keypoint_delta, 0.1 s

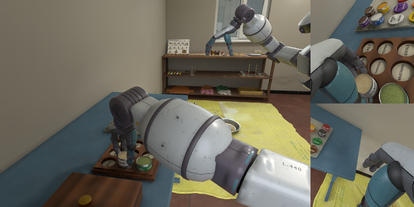R 397 148 1272, 0 100 0, -91 0 40, 119, tips 21 -14 152, 30 130 154, 6 130 155. L -111 404 583, 0 100 0, 55 0 -84, 44, tips 21 -26 153, 34 -90 155, 9 -91 154. Base. Camera 1265, -1 35 94, 100 2 0

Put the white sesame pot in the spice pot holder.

R500500500 L500514500492500512508500488t501485497i499508499m500507498
